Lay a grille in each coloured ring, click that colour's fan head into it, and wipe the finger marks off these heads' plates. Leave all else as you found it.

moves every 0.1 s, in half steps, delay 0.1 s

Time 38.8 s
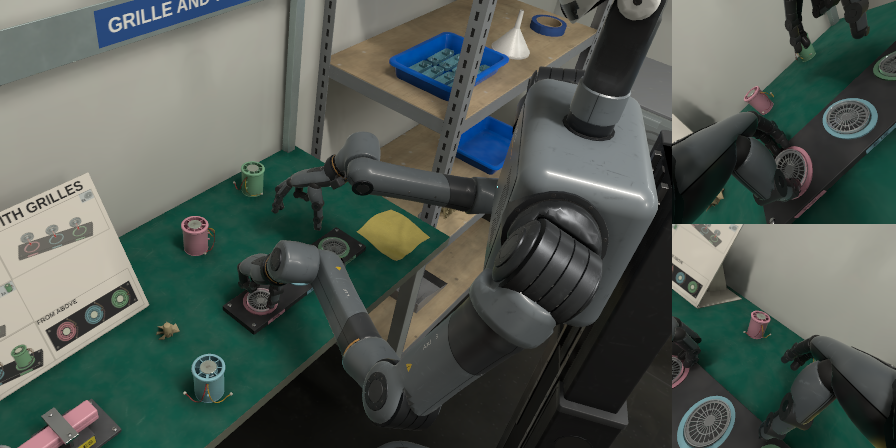C542 R496735524485596479414497551089t517494624i528600625m506599624r487540567e613700509 L485755481498600502566503425052t517487623i527419624m506419625r487460565e543695382

R395496501476516517500 Lt500503500
R397500501476516515500 Lt500499500m500501500
R397504501478516515500
R398510503478516517500e422486508
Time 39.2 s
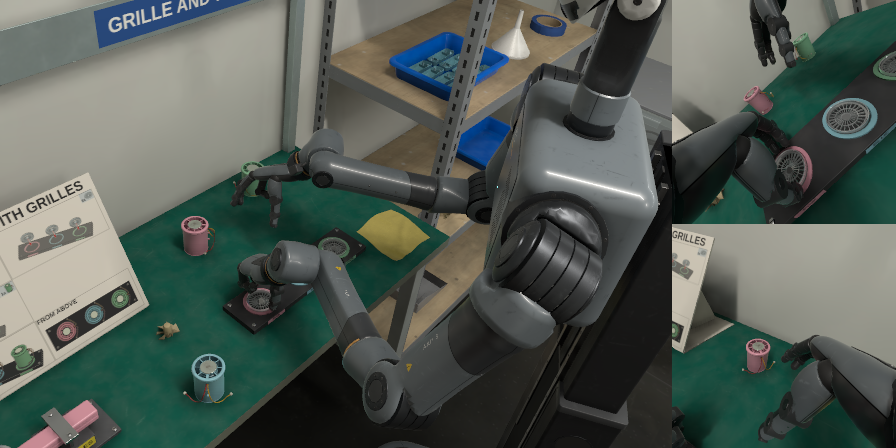C542 R472735524471589464421499561090t517494624i528600625m506600624r487540567e594700506 L486755481498600502566503425054t517489623i527418624m506418625r487460566e543695382

R404512502478516517500e427480513 L500498500
R424512504483514512500e441480510 L500484500
R446508501489510509500e457482510 L500468500
R474504501 L500452498
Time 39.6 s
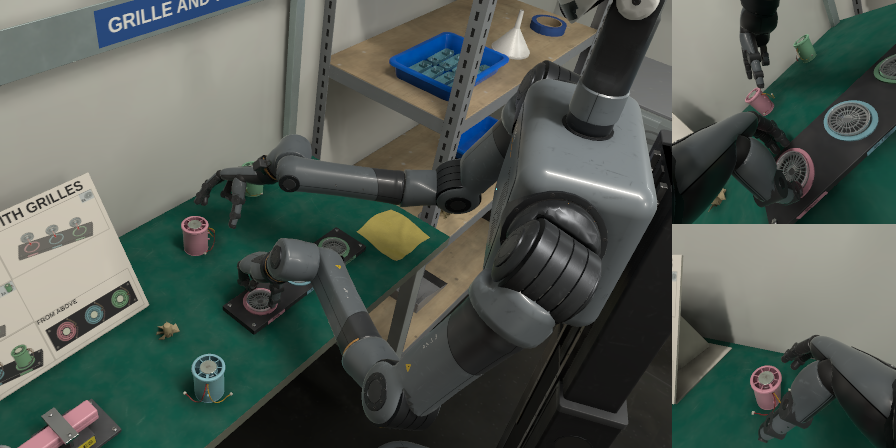C542 R454737524460580456427501568090t517494624i528600625m506600624r487540567e580695510 L485751481498600503566503425053t517488623i527418624m506419625r487460566e542695381

R494502503498502502500 L500444498
L502450500
R500498500 L502462502
L500480500
